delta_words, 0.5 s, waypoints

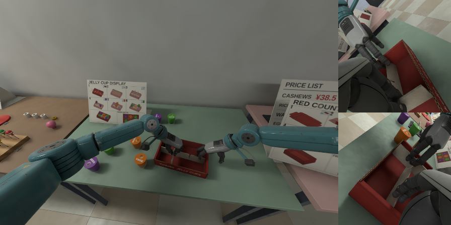R 200 527 279, 5 100 -2, -96 5 27, 80, tips 15 -1 125, 21 94 126, 4 94 125. L 25 520 306, 3 100 1, -99 3 10, 0, tips 15 -38 124, 20 -49 125, 4 -53 125. Base. Camera 1386, 0 64 77, 100 0 0

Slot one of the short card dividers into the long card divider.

Rt500500500i500500500m500500500 L down 29 tipaway 0t506478491i500509496m501503498 B500500500
